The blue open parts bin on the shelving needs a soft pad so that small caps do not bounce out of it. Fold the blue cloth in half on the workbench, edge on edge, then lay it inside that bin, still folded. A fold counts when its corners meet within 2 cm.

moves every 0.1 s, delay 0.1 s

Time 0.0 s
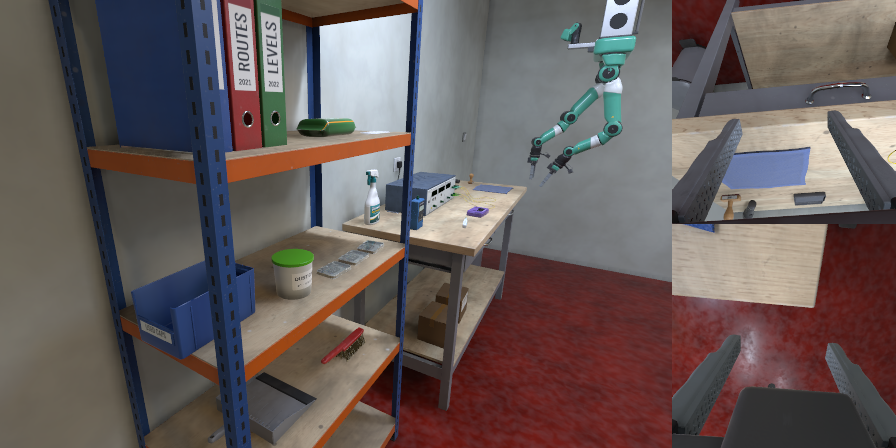C518 R847625915500600500555500584080e889521907 L828624847460588526445500416080e894533804

hold
R495499503501500503500 L498499503
R488497508502501507500 L494498507500501501496
R476494516504502514500 L488496515500501502500
R463490525505502521500 L483494522500502503496
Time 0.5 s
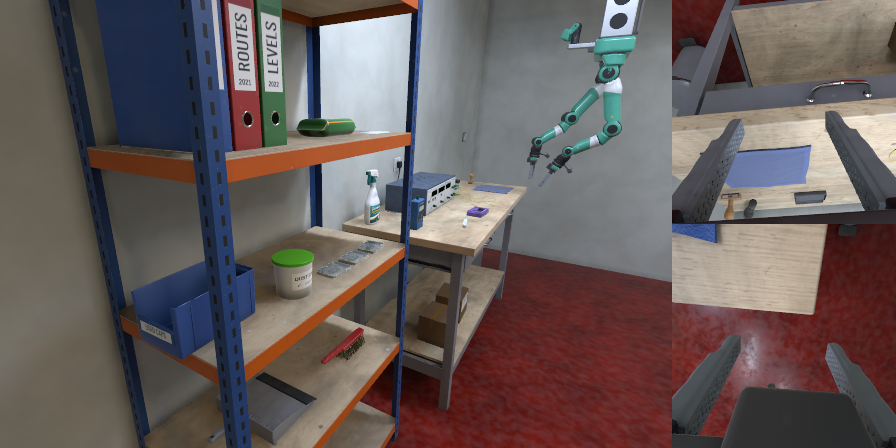C518 R843624917493600502556502583080e892523906 L826623849459587526445499417076e892534805

R455484535508503528500 L477490532500502504500
R453476545510504533500 L473486541500503505496
R467466553513506534500 L473483548500503506500
R488456560515508532500 L474480553501502507497
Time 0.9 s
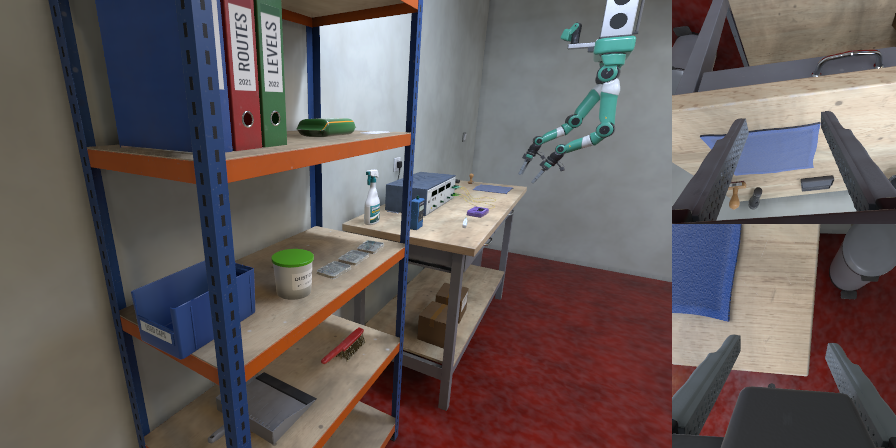C518 R828617931459590513556514582080e902528908 L817619862455585528442496418068e884535810

R515450560516510528500 L478477556502502507500
R536448556515511523500 L482474557504501508497
R551447547515512518500 L486473557504501508500
R560447538515512514500 L489471557505501507496
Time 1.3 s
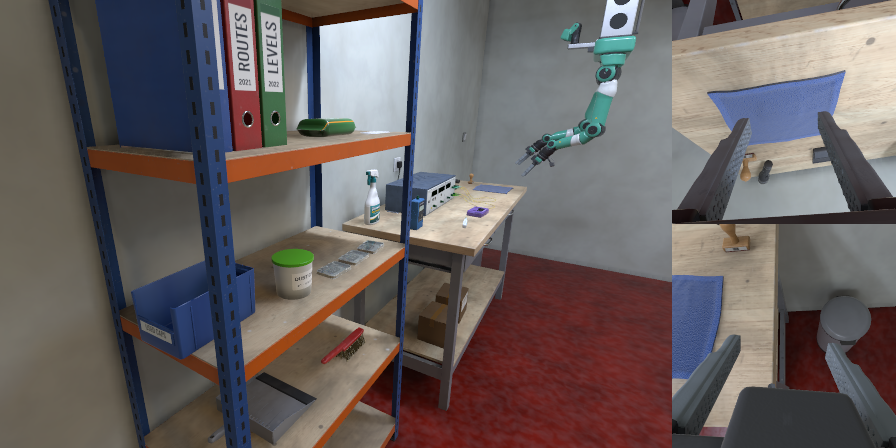C518 R837599951438571533561517577080e925535902 L810611882448580531441493419062e876535819

R565448529514512511500 L493469557505501507500
R569449521514512508500 L496468557506501507497
R572450513513512506500 L500467556507501507500
R573451506512512504500 L503466555507501507500
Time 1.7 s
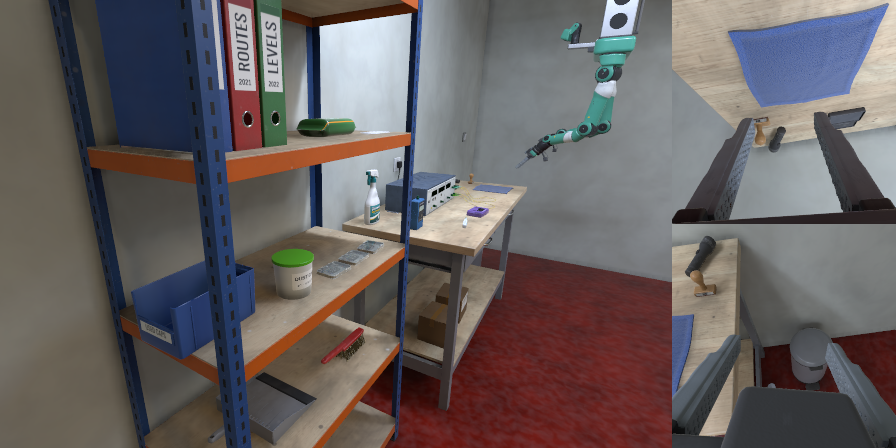C518 R860582959437558552570512570080e945534888 L808600902442573537441494419055e871534829

R573451499511513502500 L507465554508501506500
R573452493510513500500 L509465552508501505496
R570455487508513499500 L511467546508500505500
R566458484507512498500 L511471540507500504500
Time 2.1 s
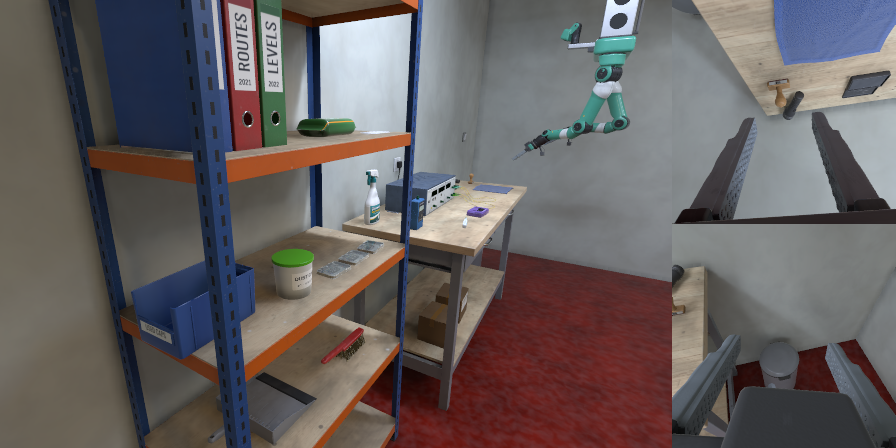C518 R884565957445550567579506561080e957526870 L811588920437565543441497419051e870531838

R554466484505510497500 L510477530506500503500
R540474486503508497500 L507483522505501502500
R525485491502505498500 L504489514
R513493495501503499500
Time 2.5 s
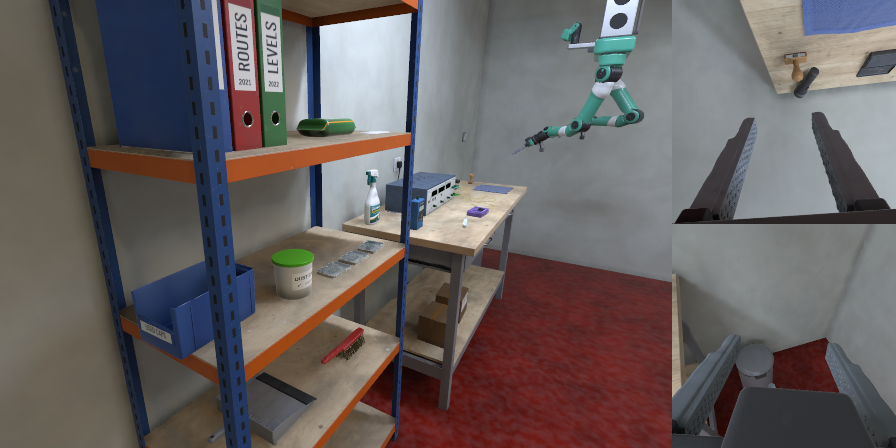C518 R900555952454548574585501553080e960517855 L814581928436560547441500419051e871529843

hold
R501499500
hold
hold
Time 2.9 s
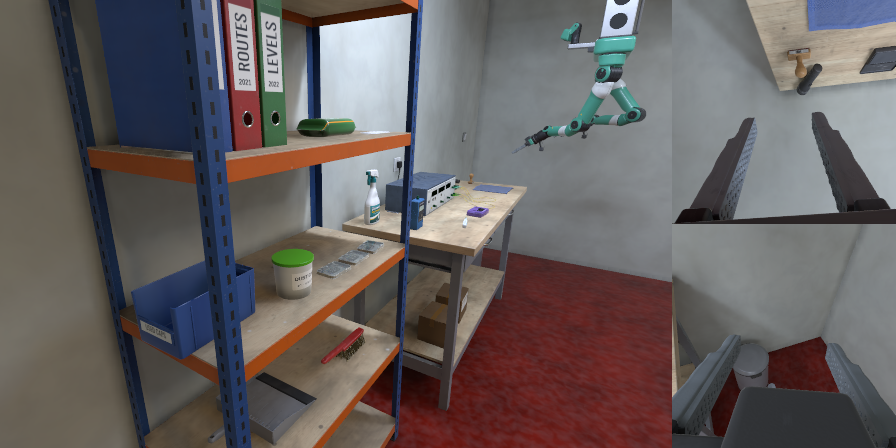C518 R901554952455548575586500552080e959516853 L814581929436560548441500420051e871529843

hold
B503504501
B512514503
B523526505
B530534507
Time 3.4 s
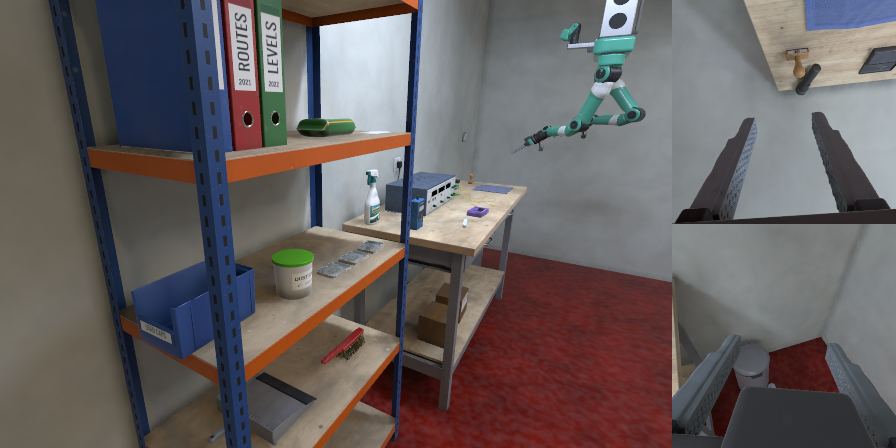C518 R898554951454548575585500552080e957516853 L811581928436560547441500419051e868529842

B530535508
B525529507
B516518504
hold
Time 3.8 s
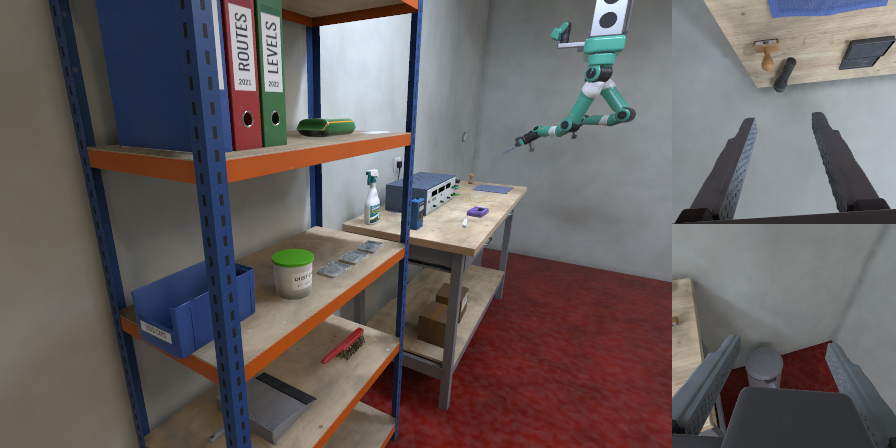C518 R876554945453548574584500554080e937516848 L790581920435560546443500418051e848529835

hold
L502500500
hold
hold
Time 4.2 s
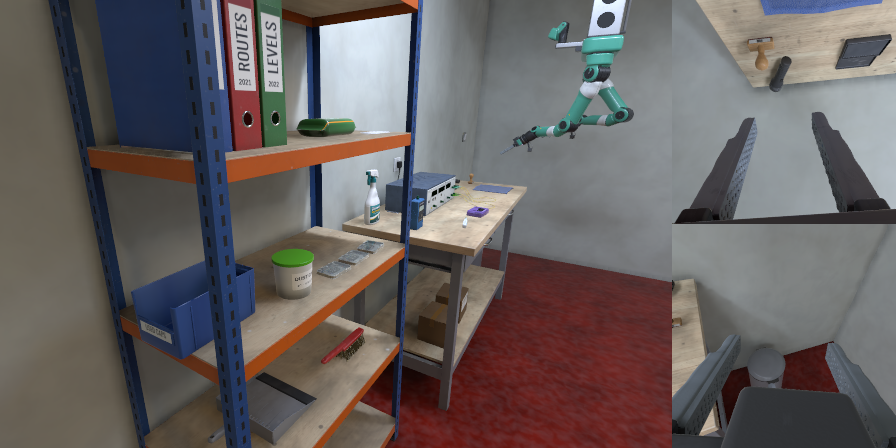C518 R876554945453548574584500554080e937516848 L789581920435560546443500418051e848529835

hold
hold
R500501500 L500501500
R500505500e500505500 L500505500e500505500
R500511500e500511500 L500511500e500511500
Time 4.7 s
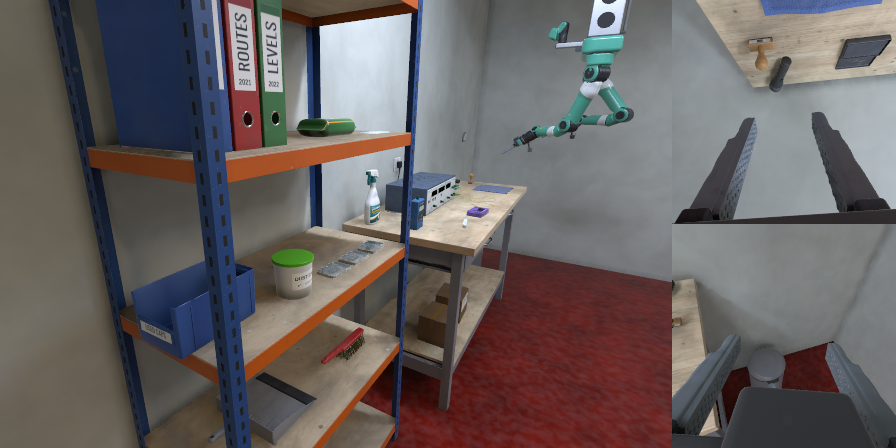C518 R876555945453548574584500554080e937516848 L789581920435560546443500418051e849529835

R500518500e500519500 L500518500e500519500
R500524500e500524500 L500524500e500523500
R500530500e500526500 L500530500e500525501
R500530500e500526500 L500530500e500525501
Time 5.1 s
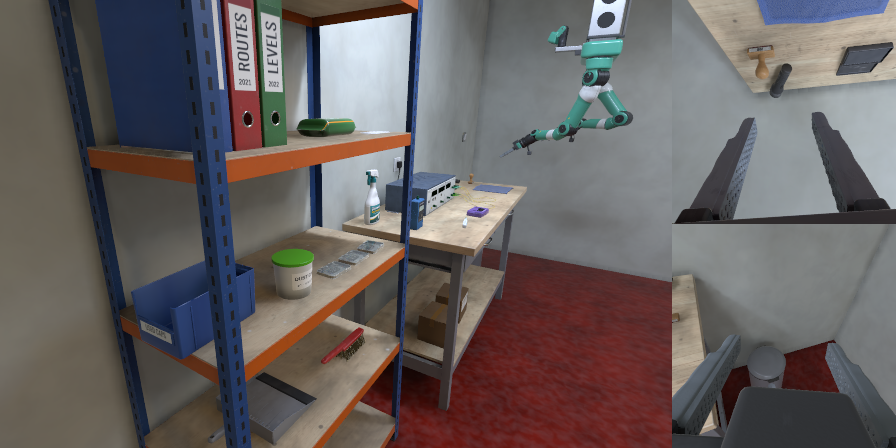C518 R876563945453548574584500554080e937523849 L789589920435560546443500418051e848537836

R500529500e500526500 L500528500e500525501
R500526500e500526500 L500526500e500525500
R500526500e500526500 L500526500e500526500
R500526500e500526500 L500527500e500526500
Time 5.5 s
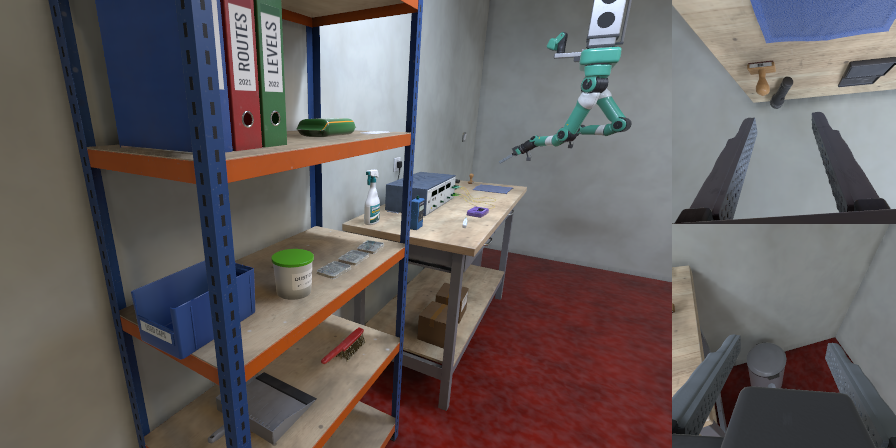C518 R876573945453548574584500554080e937532849 L789599920435560546443500418051e848546836

R500527500e500526500 L500527500e500526500
R500525500e500526500 L500525500e500526500
R500525500e500526500 L500525500e500526500
R500525500e500526500 L500525500e500526500
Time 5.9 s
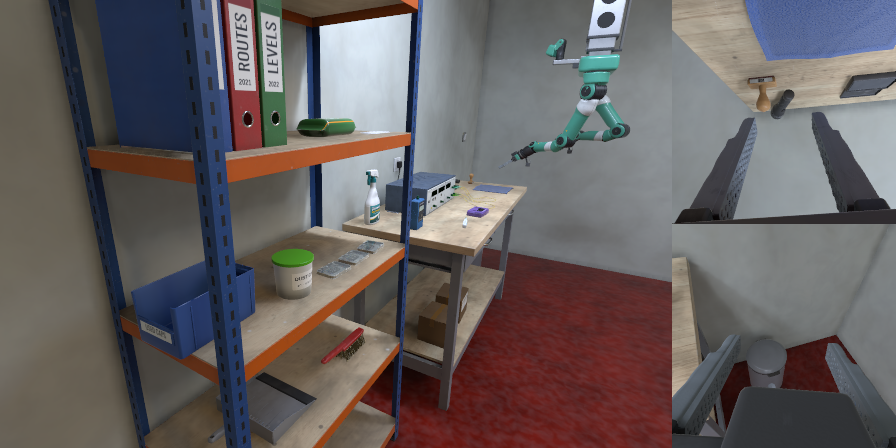C518 R876582945453548574584500554080e937541849 L789608920435560546443500418051e848555836

R500525500e500526500 L500526500e500526500
R500526500e500526500 L500526500e500526500
R500526500e500526500 L500526500e500526500
R500526500e500526500 L500526500e500526500
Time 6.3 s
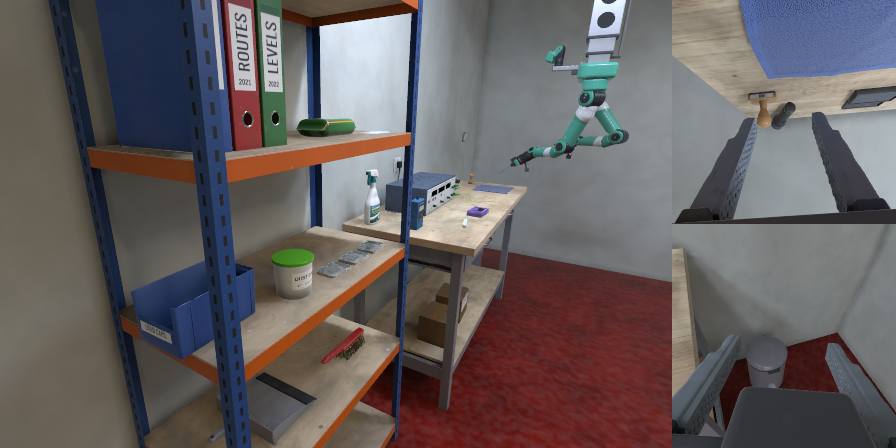C518 R876591945453548574584500554080e937550849 L789617920435560546443500418051e848564836

R500525500e500526500 L500525500e500526500
R500524500e500526500 L500524500e500526500
R500520500e500525499 L500520500e500527499
R500514500e500519499 L500514500e500521499
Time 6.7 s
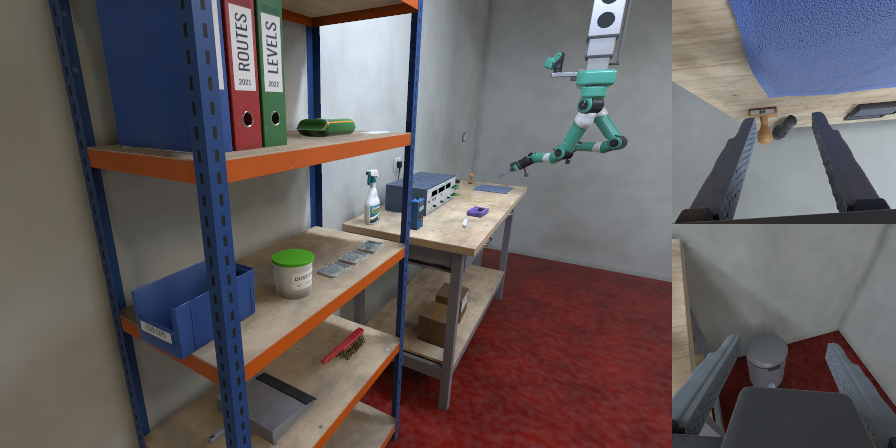C518 R876599945453548574584500554080e937559849 L789625920435560546443500418051e848573836

hold
hold
R500501500
hold
hold
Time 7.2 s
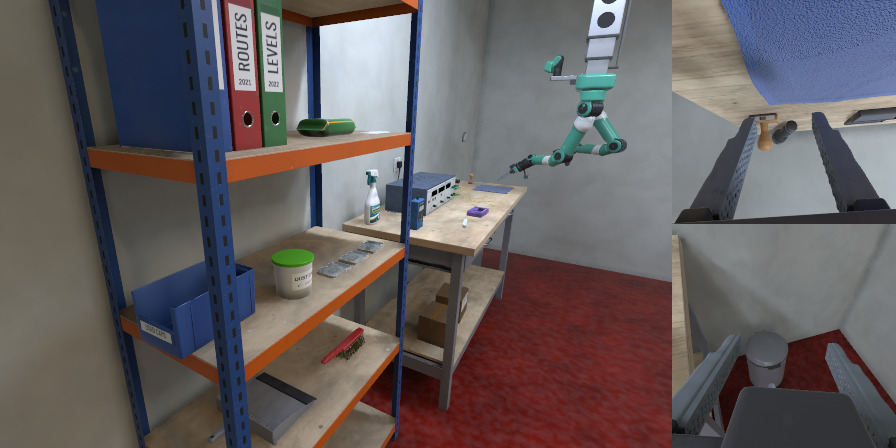C518 R876601945453548574584500554080e937562848 L789627920435560546443500418051e848576835

L500501500
L500504501
L499507502499500499500
L497513504498500498500
L495517505498500497500
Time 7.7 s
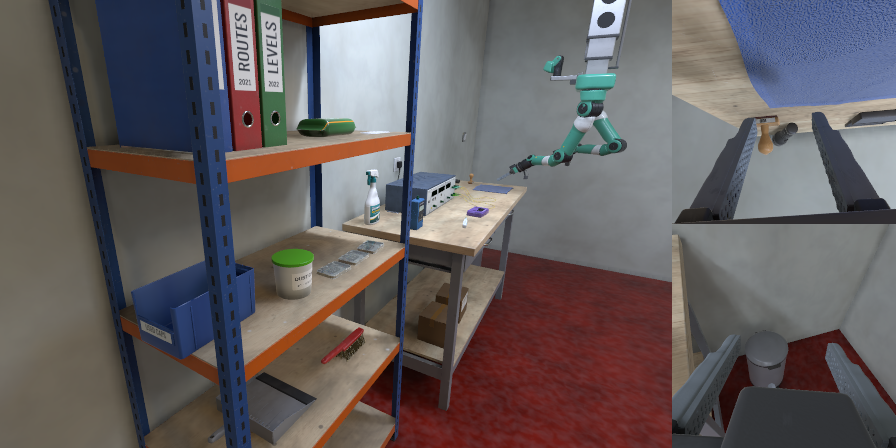C518 R876601945453548574584500554080e937562848 L789629921435561545443500418051e848575837

L495521506497500496500
L495521506497500496500
L496518505
L498514504499499498500
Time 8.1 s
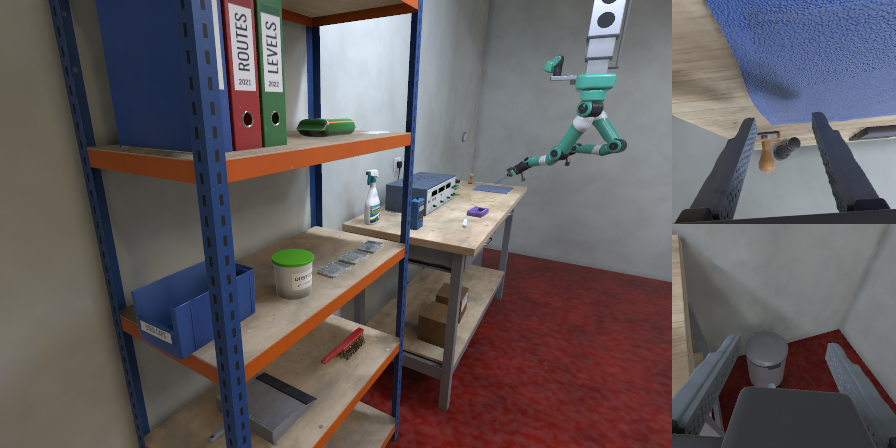C518 R876601945453548574584500554080e937562848 L787636923438565544443500418051e845571843

hold
L500503501499500499500
L500501500
hold
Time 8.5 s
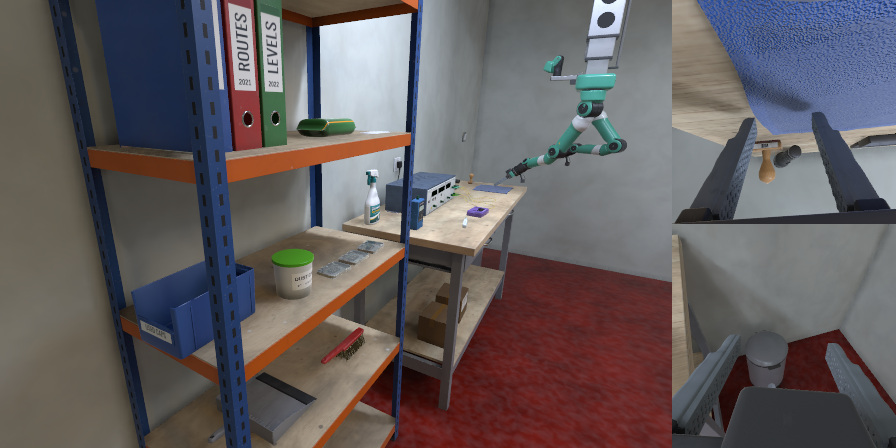C518 R876601945453548574584500554080e937562848 L787638923438566543443500418051e844570846

hold
hold
L500503500
L500505500
L500507500
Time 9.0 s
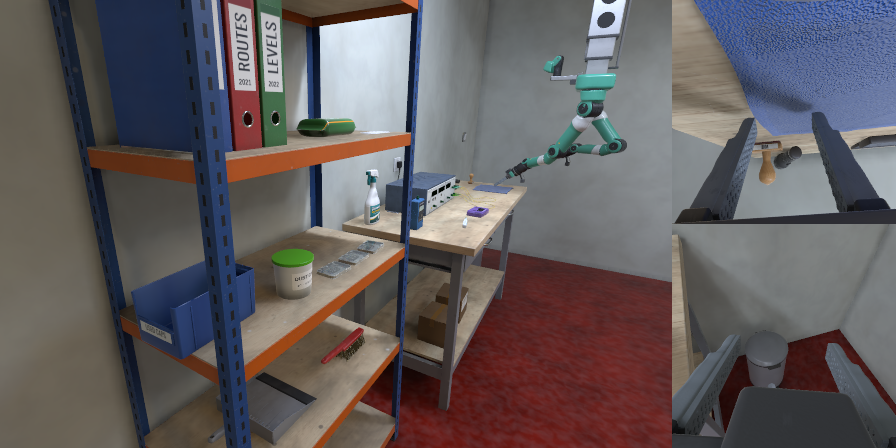C518 R876601945453548574584500554080e937562848 L787638923438566543443500418051e844570846

L500507500
L500508500
L500508500500500500497
L500500500
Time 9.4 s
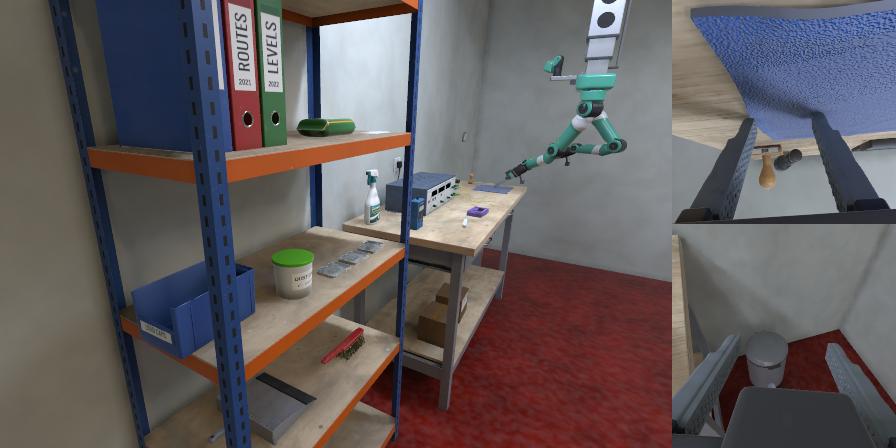C518 R876601945453548574584500554080e937562848 L787640924438565543443500418051e843568848

L501500498
L501500498
hold
hold
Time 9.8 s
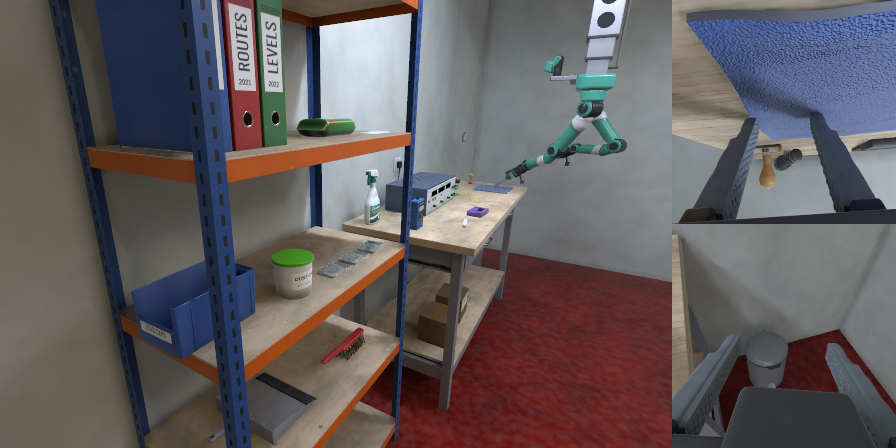C518 R876601945453548574584500554080e937562848 L787640923438566543443500418048e843568848

hold
L500501499500500500503
L499501498
L498502496500500499490
L497502494500499499490
L497502494500499499490
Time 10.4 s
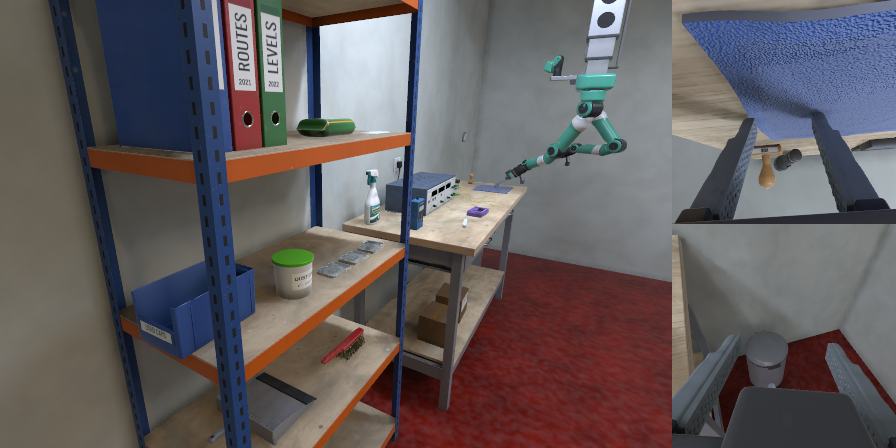C518 R876601945453548574584500554080e937562848 L786640923438566543443500418039e843569847

L497503494500500500490
L497503493500500500490
L496503492500500500490
L496503492500500499490
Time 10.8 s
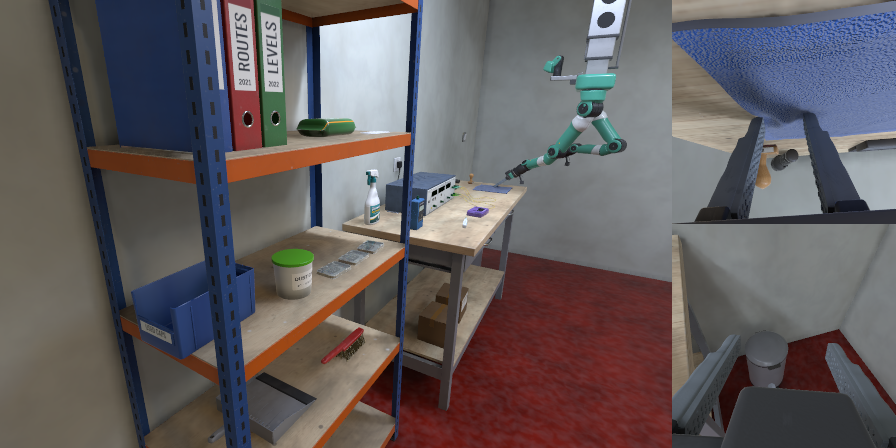C518 R875601945453548574584500554080e937562848 L785640921438566543443500418031e843570845

L496503493499500499490
L496503492499500499490
L497503494499499500490
L499502496500499500490
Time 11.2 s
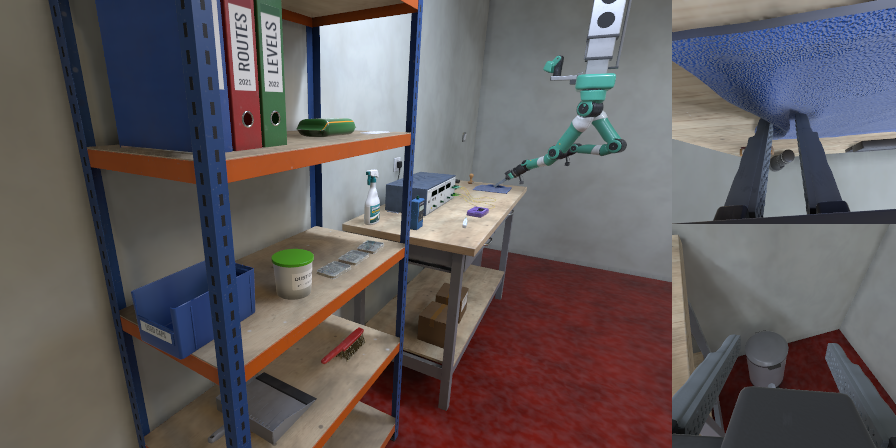C518 R876601945453548574584500554080e937562848 L784640920438566543443501418020e843571843

L500503497499499500490
L501503498499500499494
L501503498499500499495
hold
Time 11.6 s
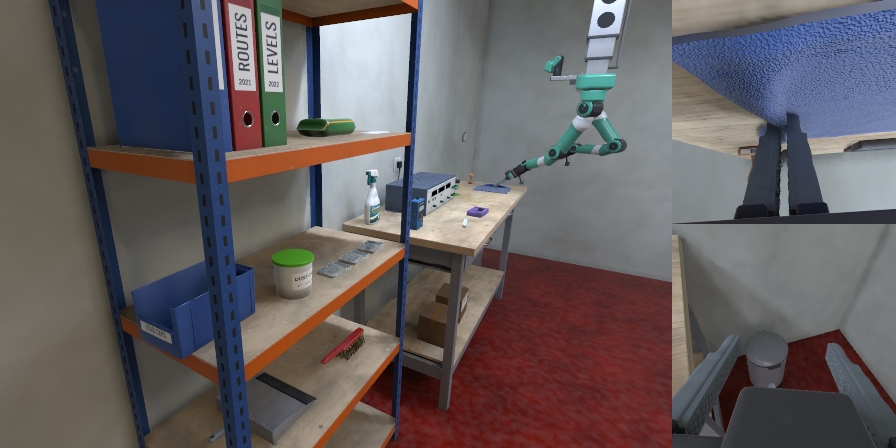C518 R875601945453548574584500554080e937562848 L784640919438566543443500418005e843571843

hold
hold
L500503498500500499490
hold
hold
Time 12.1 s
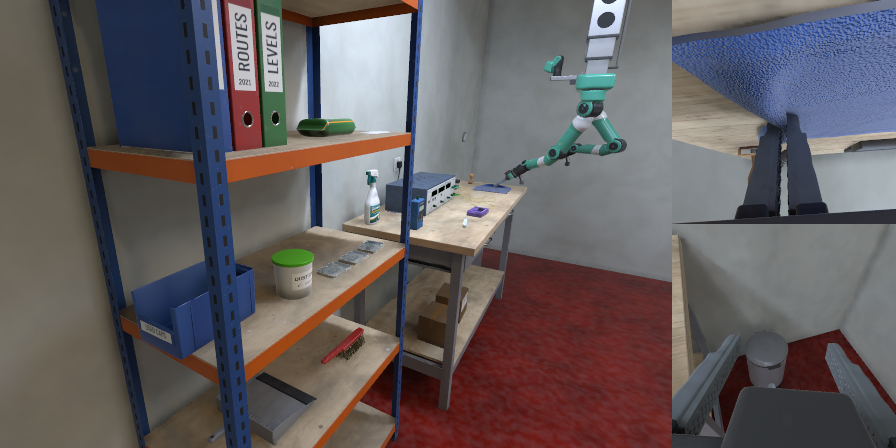C518 R876601945453548574584500554080e937562848 L784640919438566543443501418004e843571842

hold
hold
L499498496501500500500
L497492493503499500500
L494483489506499500500
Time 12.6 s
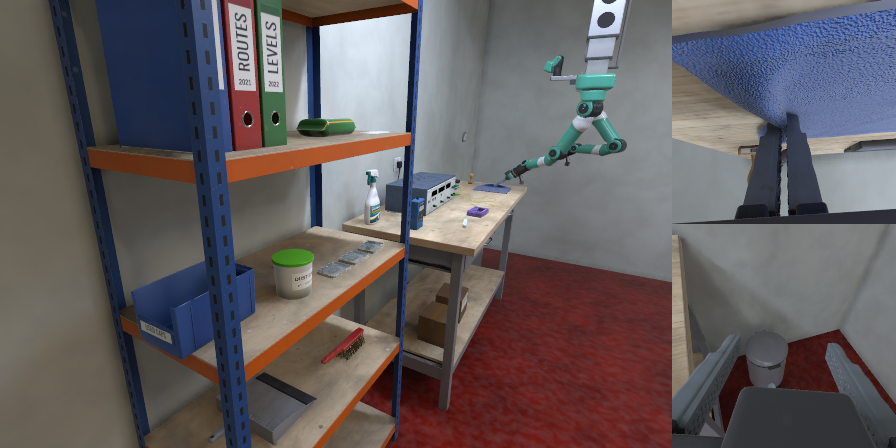C518 R876601945453548574584500554080e937562849 L784639918438565544443502418004e843573840

L491475486510499499500
L488473481514500496500
L485475476516500493500
L482480473518500491500
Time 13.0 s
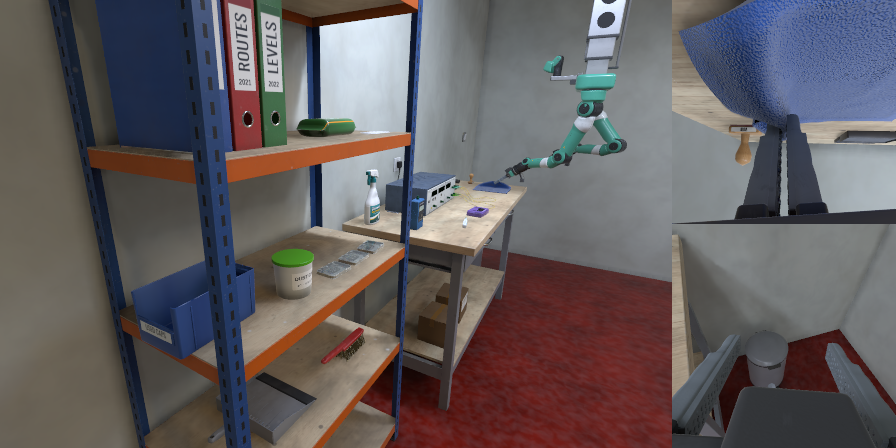C518 R876601945453548574584500554080e937562849 L780631912441561552444516418004e846578828

L480485471518500489500
L480491470518500487500
L480496471517500486500
L481503472516501486500
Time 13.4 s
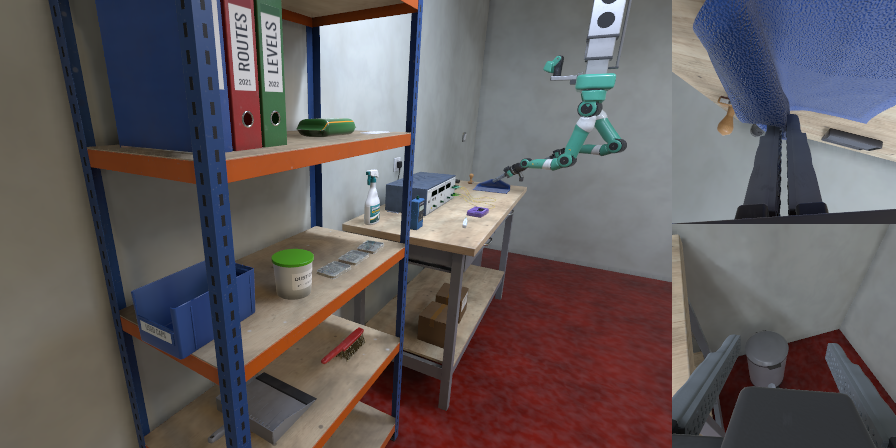C518 R875601945453548574584500554080e937562849 L773628902450558564448540424004e846580819

L482507474516501486500
L484512476515502486500
L486514479514502487500
L488515483512502490500
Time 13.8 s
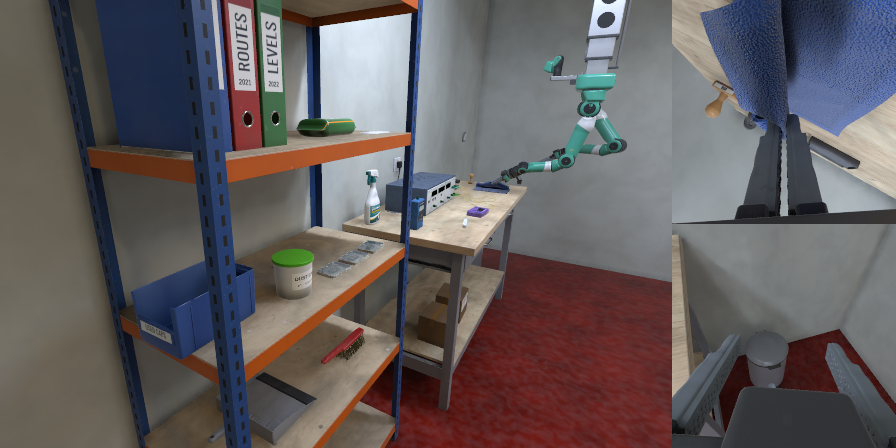C518 R876601945453548574584500554080e937562848 L767631893460553575455560434004e841579816

L490516486510501492500
L493513490507500495500
L495510493
L498505496
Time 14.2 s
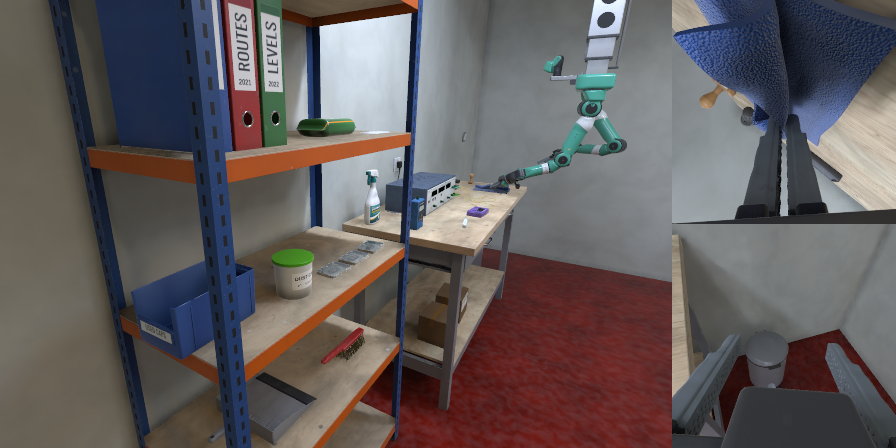C518 R876601945453548574584500554080e937562848 L765636889464548580459569440004e836578816

L499500499501500499512
L500495500
L500493500500500499530
L500492500
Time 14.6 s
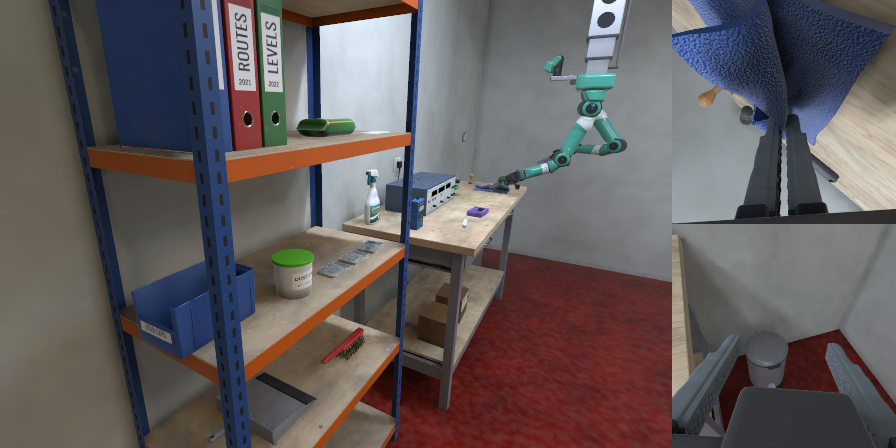C518 R876601945453548574584500554080e937562848 L764635888464548580460570441004e836578816

L500492501500500500540
L501493502501500500540
L502495501501500500534
L502496497
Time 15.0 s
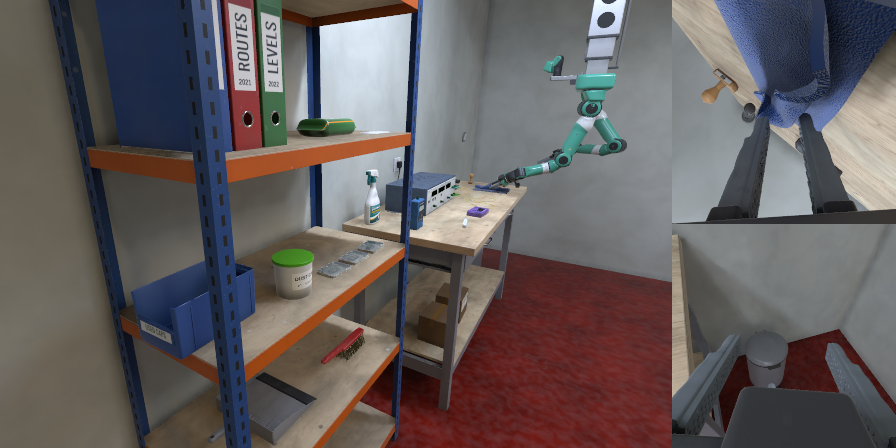C518 R876601945453548574584500554080e937562848 L764633889464548580460570441034e837578816

L501495491500500500508
L499493482499500501500
L500491476498500502500
L504490478494499506500
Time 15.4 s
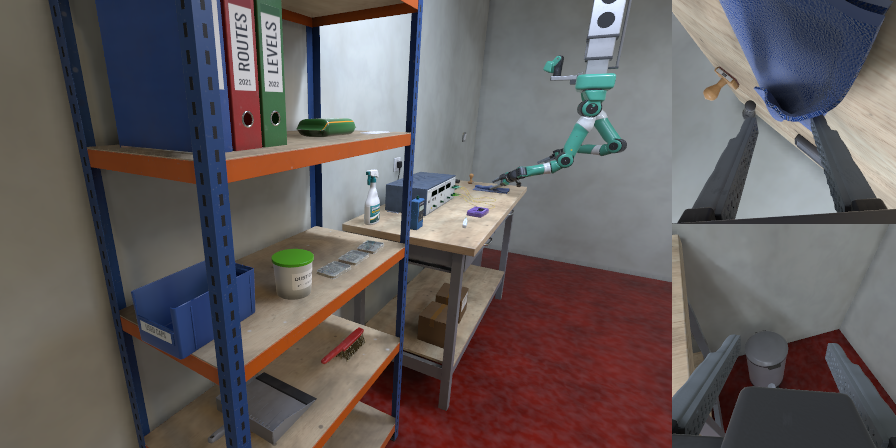C518 R876601945453548574584500554080e937562848 L765631885464548580460569441049e839579814

L508490484490498511500
L511490491487497514500
L511491495487497514500
L509492498489497512500
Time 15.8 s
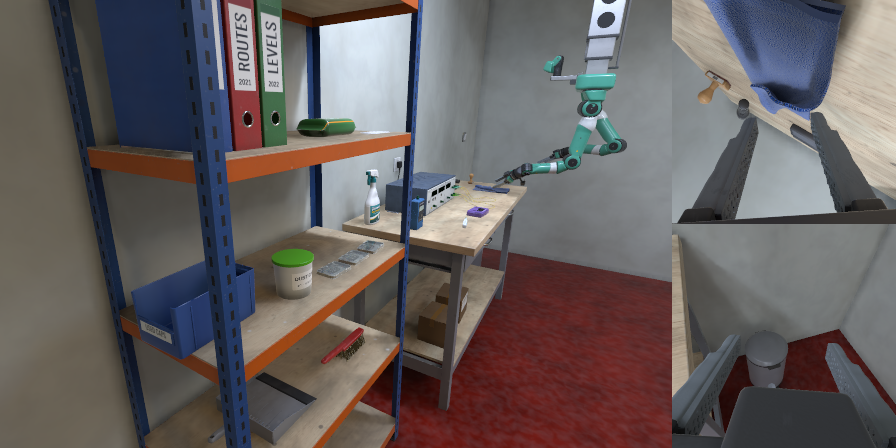C518 R876601945453548574584500554080e937562848 L768627879455553572453554431049e850581810

L506494499492498509500
L503496499
L501498499498500503500
hold
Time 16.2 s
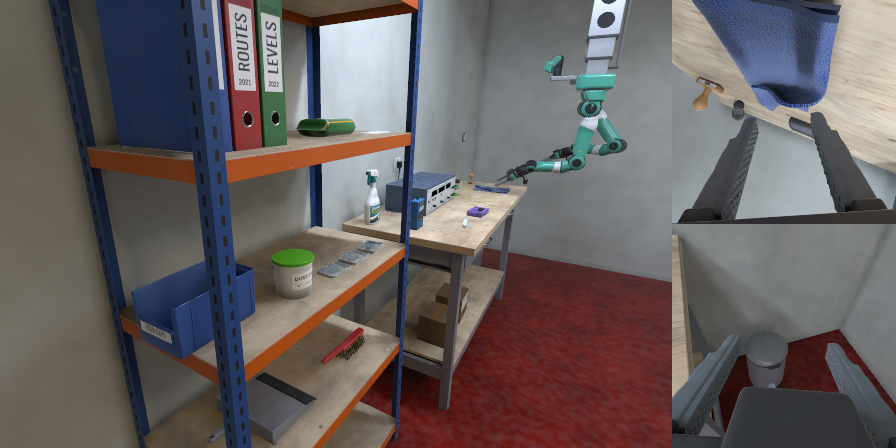C518 R876601945453548574584500554080e937562848 L769626879450554567450545426049e853582809

hold
hold
L501502501497500501481
L501505501494500503463
L501508502489499507500
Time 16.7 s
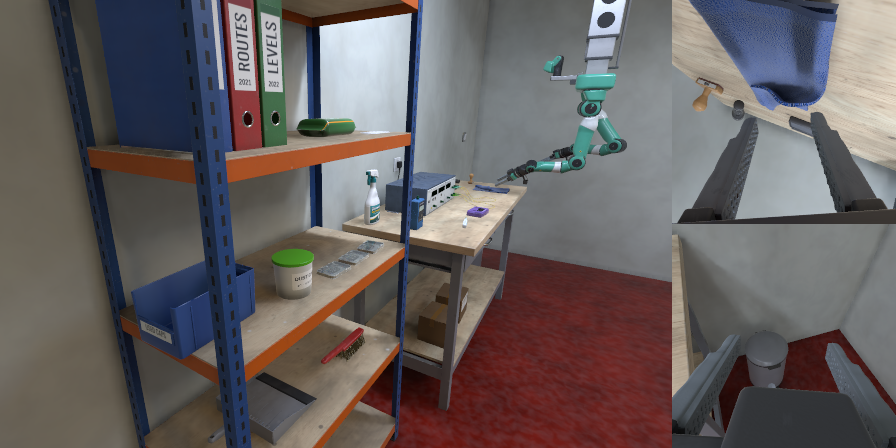C518 R876601945453548574584500554080e937562848 L770626879449555566449543425046e854582809

L500511502486499509461
L501512503483499511500
L500513503482499512500
L500513504481499513500
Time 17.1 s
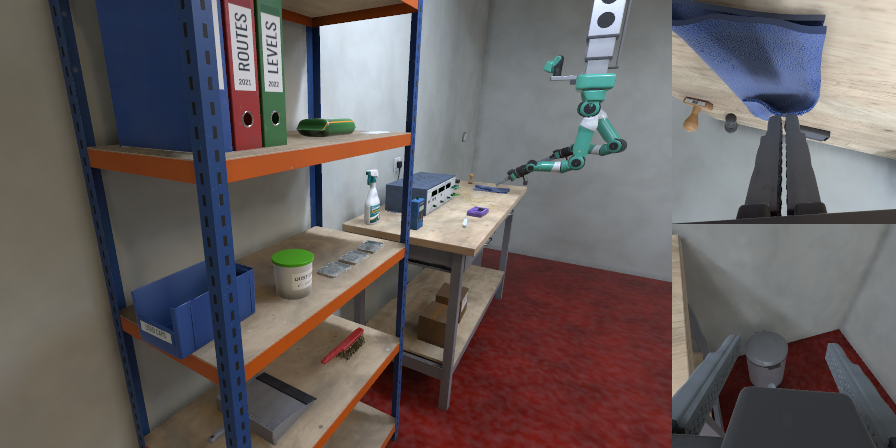C518 R876601945453548574584500554080e937562848 L770629880443559558447527420000e854582809

L498513504482499512500
L493511507487500508500
L488511509492500504500
L484509511
